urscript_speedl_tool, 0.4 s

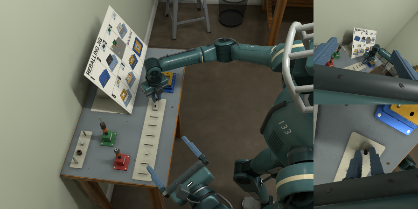R -108 1203 877, -1 100 0, 87 1 49, 16. L -40 794 390, -54 7 84, 79 -30 53, 110. Base. Camera 1240, -7 82 57, 100 9 0

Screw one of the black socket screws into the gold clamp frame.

speedl(in_tool([-0.001, -0.001, 0.001, 0.00, 0.00, 0.00]), a=5) # right
rq_move(254) # right
speedl(in_tool([0.000, 0.000, 0.000, 0.00, 0.00, 0.00]), a=5) # left
rq_move(0) # left
set_base([0.000, 0.000, 0.000])
